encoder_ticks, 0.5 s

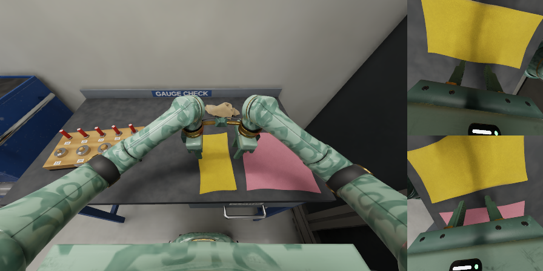R joints 50 29 -48 111 109 -137 22, 433 -128 887, 0 12 -99, 100 1 0, 43. L joints 54 11 -55 101 105 -140 30, 433 16 886, -1 -12 -99, -100 1 1, 43. Torso joints 314. Base. Head 0 52. Camera 150 0 1343, 62 0 -79, 0 -100 0
2615,2378,1497,3317,3291,490,2296,43,2659,2174,1424,3195,3237,456,2392,43,314,0,0,2048,2047,2639

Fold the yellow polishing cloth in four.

2616,2364,1484,3305,3275,492,2309,43,2654,2162,1416,3185,3222,458,2386,43,314,0,0,2048,2047,2638
